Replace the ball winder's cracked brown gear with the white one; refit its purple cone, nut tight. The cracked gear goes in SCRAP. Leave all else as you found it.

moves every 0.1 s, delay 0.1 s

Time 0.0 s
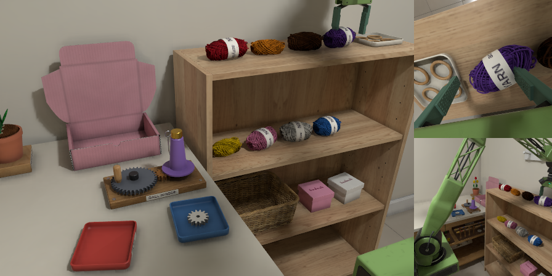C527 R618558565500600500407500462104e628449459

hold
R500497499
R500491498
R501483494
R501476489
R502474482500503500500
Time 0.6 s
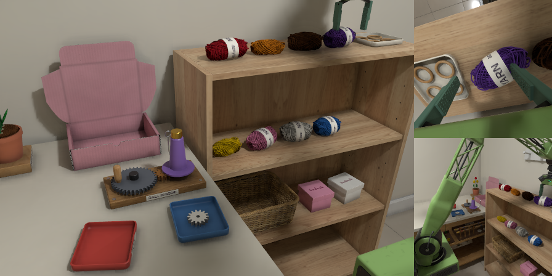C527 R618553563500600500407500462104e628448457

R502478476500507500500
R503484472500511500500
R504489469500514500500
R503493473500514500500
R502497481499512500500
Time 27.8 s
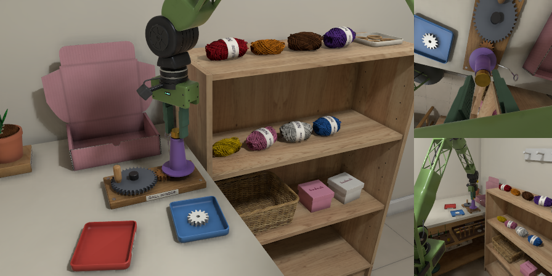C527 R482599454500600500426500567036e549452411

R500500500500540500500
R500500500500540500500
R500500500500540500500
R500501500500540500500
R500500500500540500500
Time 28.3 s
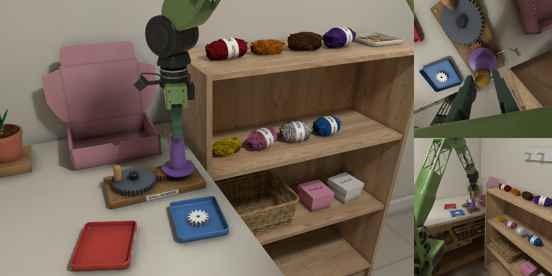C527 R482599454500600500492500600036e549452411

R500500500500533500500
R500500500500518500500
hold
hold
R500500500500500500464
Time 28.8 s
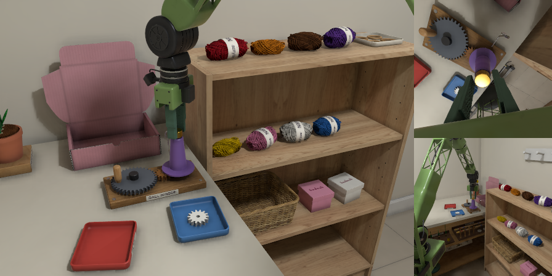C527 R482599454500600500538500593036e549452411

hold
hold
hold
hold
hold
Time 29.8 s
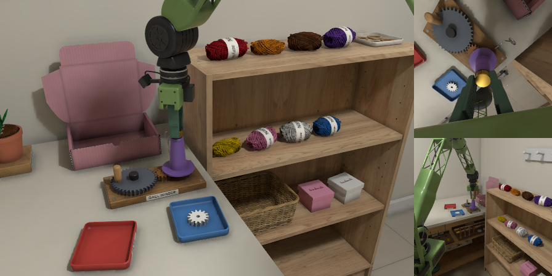C527 R482599454500600500509500600027e549452411

R500499500500460500500
R500499500500460500500
R500499500500460500500
R500499501500460500500
R500499501500460500500
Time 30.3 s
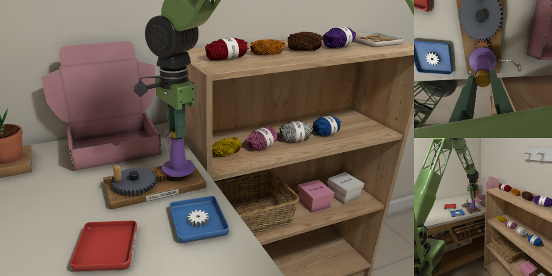C527 R482599454500600500438500579027e549452411

R500499501500460500500
R500499500500460500500
R500499500500460500500
R500499500500459500500
R500499501500459500500
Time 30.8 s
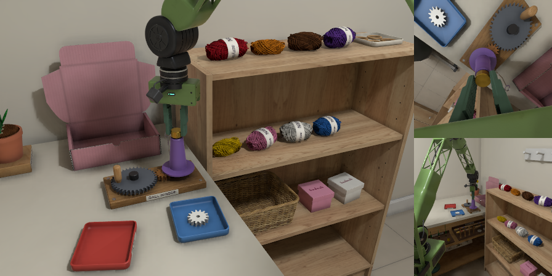C527 R482599454500600500401500515027e549452411

R500499501500460500500
R500499501500460500500
R500499500500460500500
R500499500500460500500
R500499501500460500500
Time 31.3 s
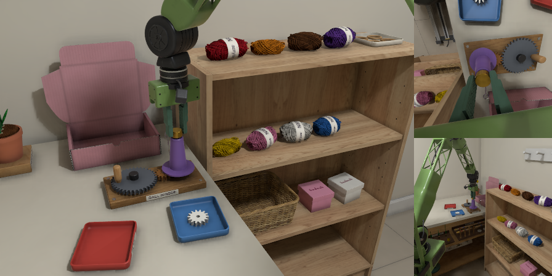C527 R482599454500600500418500443027e549452411

R500499501500460500500
R500499501500460500500
R500499500500460501500
R500499500500460501500
R500499501500460500500
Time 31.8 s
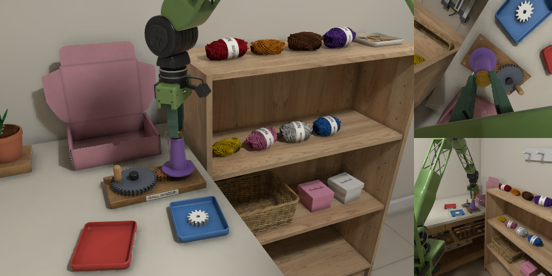C527 R482599454500600500479500402027e549452411

R501499501501460500500
R500499501501460500500
R500499500500460500500
R500499501500460500500
R501499501500460500500
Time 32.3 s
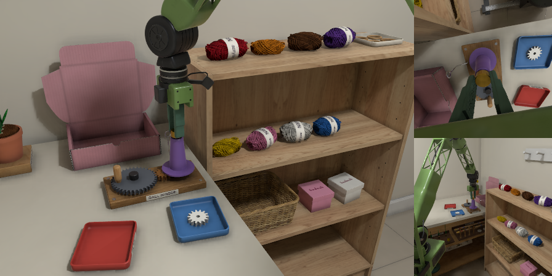C527 R482599454500600500552500415027e549452411

R500499501501460500500
R500498501501460500500
R500498501500459500500
R500498501500459500500
R500498501500460500500
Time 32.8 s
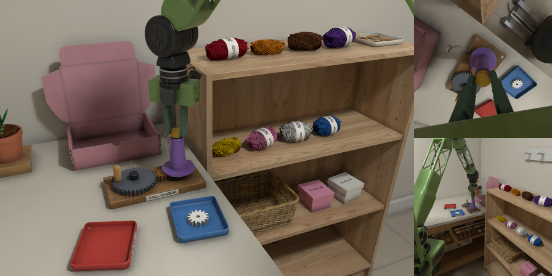C527 R482599454500600500597500474027e549452411

R500498501500460500500
R500498501500460500500
R500498501500460501500
R500498501500460501500
R500498501501466500500
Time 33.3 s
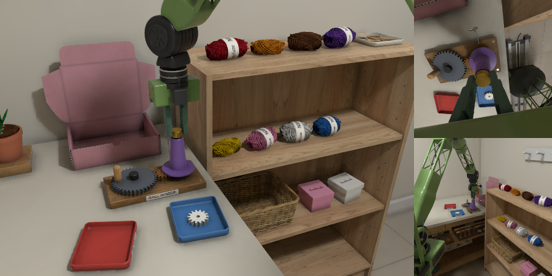C527 R482599454500600499588500547027e549452411

R500498501501482500500
hold
hold
R500500500500500500500
hold
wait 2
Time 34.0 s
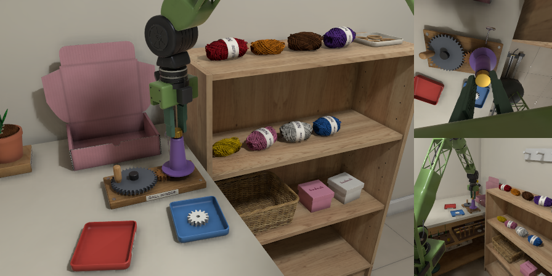C527 R482599454500600500569500572027e549452411

R500500500500500500510
R500500500500500500509
hold
hold
hold
R500500500500511500500
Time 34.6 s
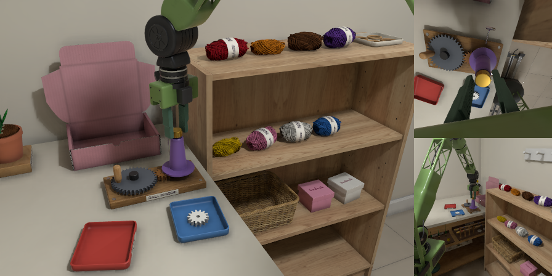C527 R482599454500600500569500572036e549452411

R500499500500527500500
R500499501500537500500
R500499501500540500500
R500500500500540500500
R500500500500540500500
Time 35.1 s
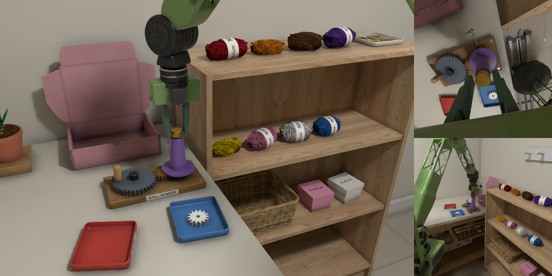C527 R482599454500600500597500524036e549452411

R500500500500540500500
R500500500500540500500
R500500500500540500500
R500500500500540500500
R500500500500540500500
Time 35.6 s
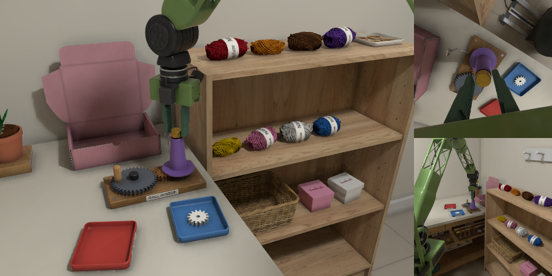C527 R482599454500600500587500451036e549452411

R500500500500540500500
R500500500500540500500
R500500500500540500500
R500500499500540500500
R500500500500540500500
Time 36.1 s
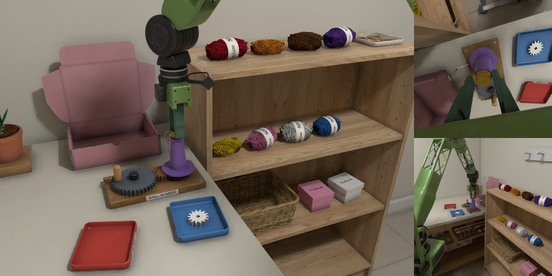C527 R482599454500600500530500404036e549452410

R500500500499540500500
R500500500499540500500
R500500500500540500500
R500500500500540500500
R500500500500540500500
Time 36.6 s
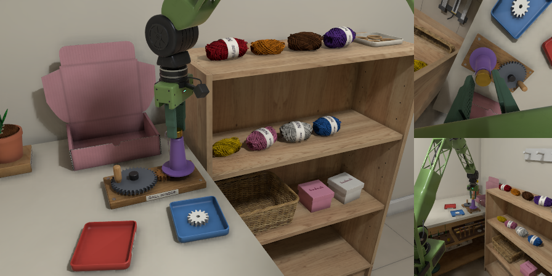C527 R482599454500600500456500410036e549452410

R500500500500540500500
R500500500500540500500
R501500500500540500500
R500500500500540500500
R500500500500540500500
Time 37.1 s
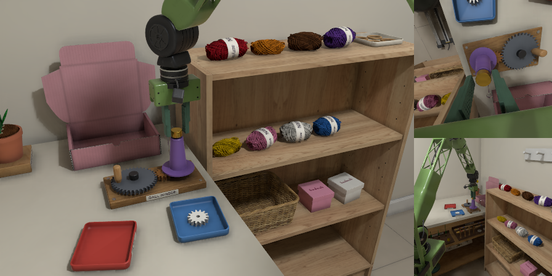C527 R482599454500600500406500465036e549452410

R500501500500540500500
R500501500500540500500
R500500500500540500500
R500499500500540500500
R500500500500540500500
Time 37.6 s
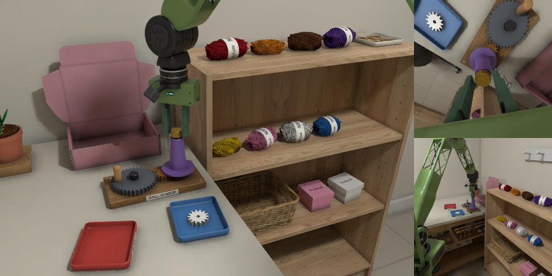C527 R482599454500600500408500539036e549452410

R500500500500540500500
R500500500500540500500
R500500500500540501500
R500500500500540501500
R500500500500540500500
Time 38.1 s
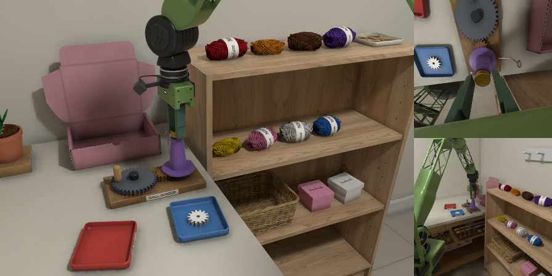C527 R482599454500600500460500591036e549452410

R500500500500540500500
R500501500500540500500
R500500500499540500500
R500500500499530500500
R500500500500514500500
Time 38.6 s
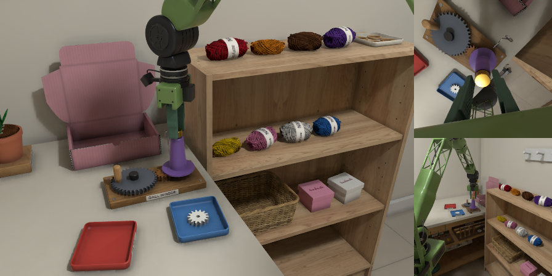C527 R482599454500600500532501595036e549452411

hold
R500500500500500500464
hold
hold
hold
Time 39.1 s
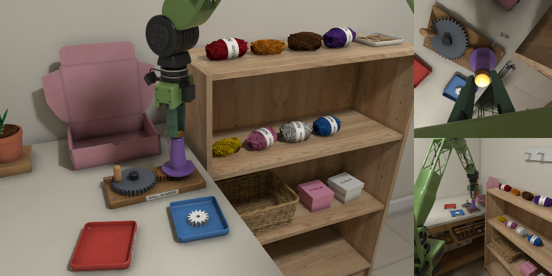C527 R482599454500600500538501592027e549452411

hold
hold
hold
R500500501500489500500
R500500501500473500500
R500499501501463500500
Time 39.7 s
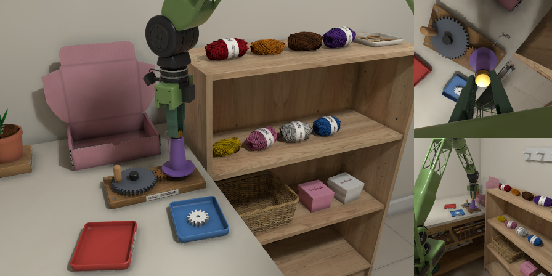C527 R482599454500600500532501595027e549452411

R500499501501459500500
R500499501500459500500
R500499501500459500500
R500499501501459500500
R500499500500460500500
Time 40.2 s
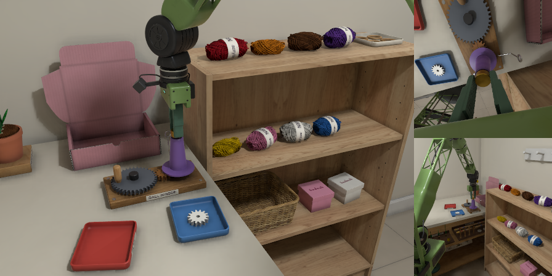C527 R482599454500600500461500592027e549452411

R500499500500460500500
R500499501500459500500
R500499501500459500500
R500499500501460501500
R500499500500460500500
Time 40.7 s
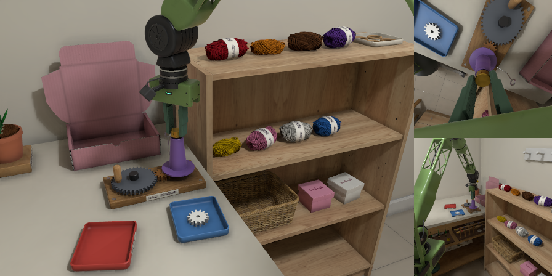C527 R482599454500600500408500540027e549452411

R500499500500460500500
R500499500500460500500
R500499500500460500500
R500499500500460500500
R500499500500460500500
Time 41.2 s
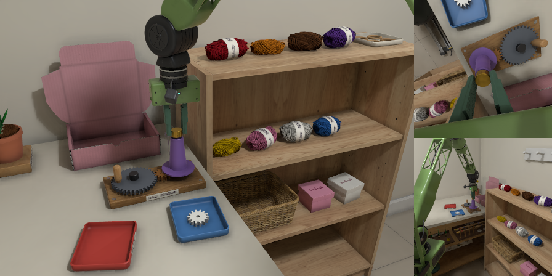C527 R482599454500600500406500466027e549452411

R500499500500460500500
R500499500500460500500
R500499500500460500500
R501499500500460500500
R501499500500460500500
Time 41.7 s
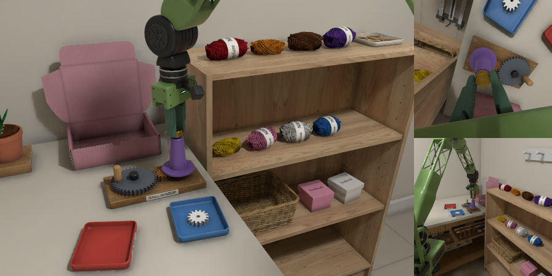C527 R482599454500600500455500411027e549452411

R501499500500460500500
R500499500500460500500
R500499500500460500500
R501499501500460500500
R501499501500460500500
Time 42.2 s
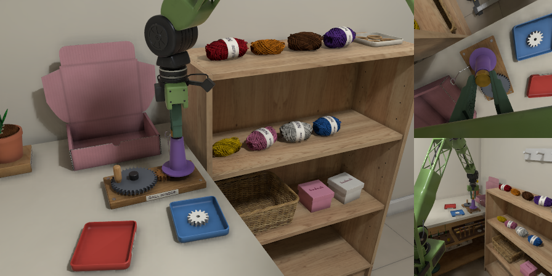C527 R482599454500600500528500404027e549452410

R501499501500460500500
R500499500500459500500
R500499500500459500500
R500499501500460500500
R501499501500460500500
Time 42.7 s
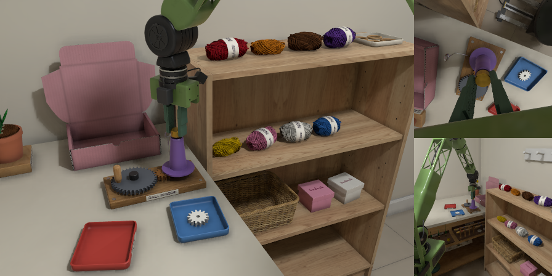C527 R482599454500600500587500450027e549452410

R500498501500460500500
R500498501500460500500
R500498501500460500500
R500498501500460500500
R500498501500460500500
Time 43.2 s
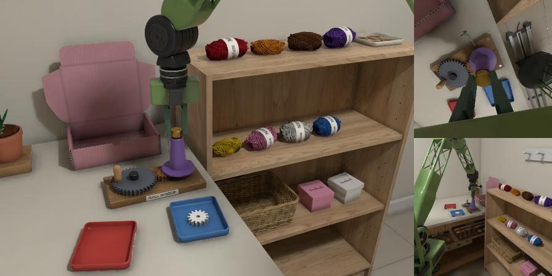C527 R482599454500600500597500523027e549452410

R500498501500460500500
R500498501500470500500
hold
R500498501500497500500
hold
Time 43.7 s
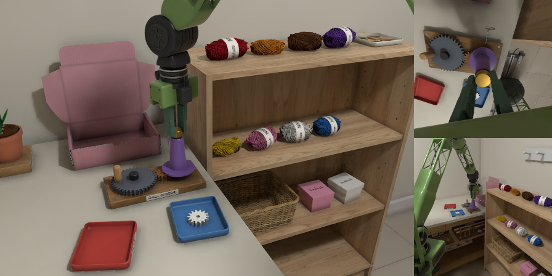C527 R482599454500600500570500572027e549452410

R500500500
hold
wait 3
R500500500500500500510
R500500500500500500509
hold
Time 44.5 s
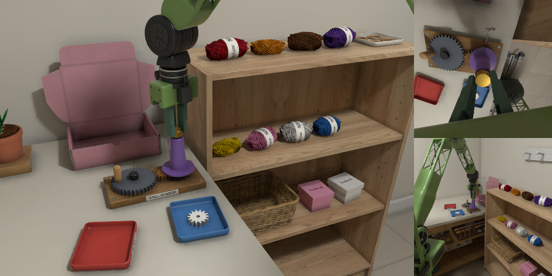C527 R482599454500600500569500572030e549452410

hold
R500500500500508500500
R500499501500522500500
R500499501500533500500
R500499500500538500500
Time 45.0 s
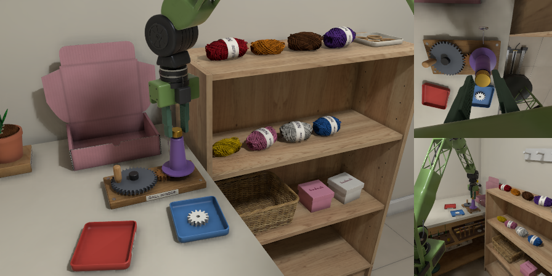C527 R482599454500600500583500556036e549452411

R500500500500540500500
R500500500500541500500
R500500500500541500500
R500500500500541500500
R500500500500541500500
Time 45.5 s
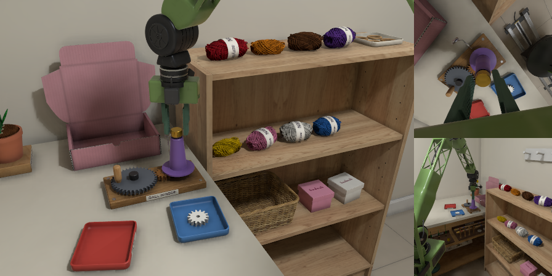C527 R482598454500600500599500483036e549452410

R500501500500540500500
R500500500500540500500
R500500500500541500500
R500500500500541500500
R500500500500541500500
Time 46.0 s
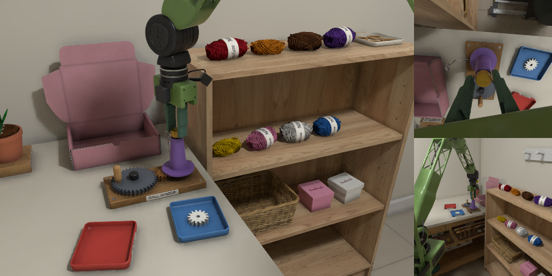C527 R482599454500600500559500419036e549452410

R500500500500540500500
R500500500500540500500
R500501500499541500500
R500500500499533500500
R500500500500517500500
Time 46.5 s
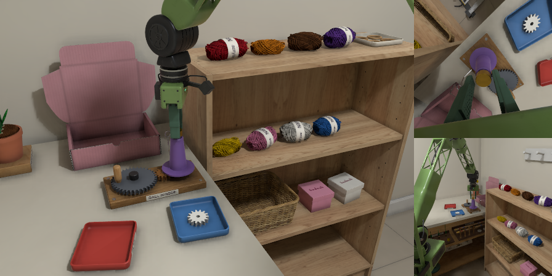C527 R482599454500600500488500401036e549452411

hold
hold
R500500500500500500464
hold
hold
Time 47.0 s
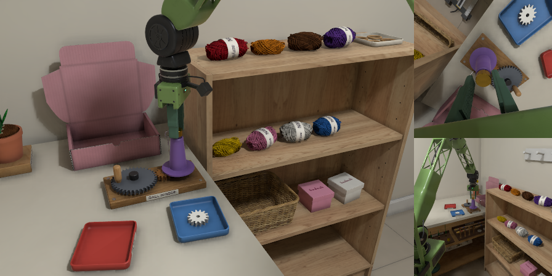C527 R482599454500600500479500402031e549452411

hold
hold
hold
R500499500500492500500
R500499500500476500500
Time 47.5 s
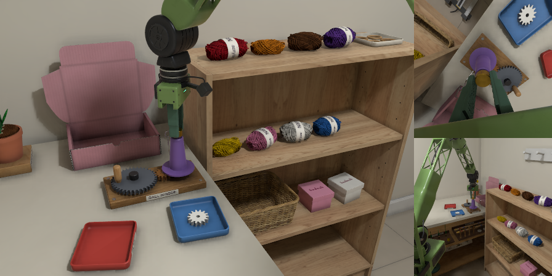C527 R482599454500600500480500402027e549452410

R500499501500464500500
R500499501500460500500
R500499501500459500500
R500498500500459500500
R500498500500459500500
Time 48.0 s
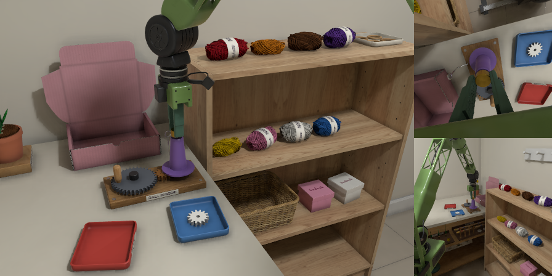C527 R482599454500600500546500411027e549452411

R500498501500460500500
R500498501500460500500
R500498501500459500500
R500497501500459500500
R500497501500460500500
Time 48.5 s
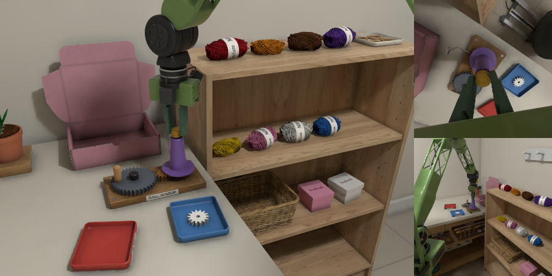C527 R482599454500600500595500468027e549452411

R500497501501468500500
R500497501501483500500
hold
hold
R500493500
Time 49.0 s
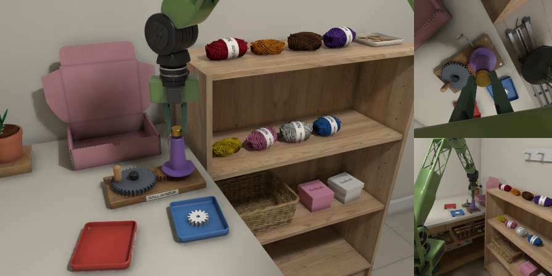C527 R482598454500600500600500505027e549452410

R500486499500502500500
R499487496500508500500
R497493493500515500500
R495500488500525500500
R494504484500533500500
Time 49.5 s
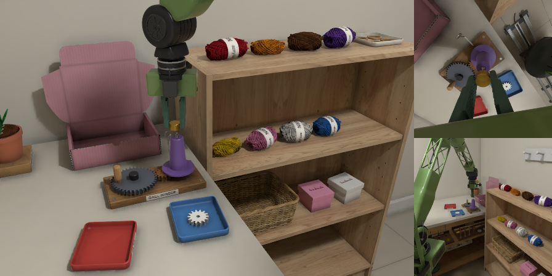C527 R481593452500600500599500489027e551450408

R492510480500537500500
R491514478499537500500
R491517478499537500500
R491519478500537500500
R491519477500536500500
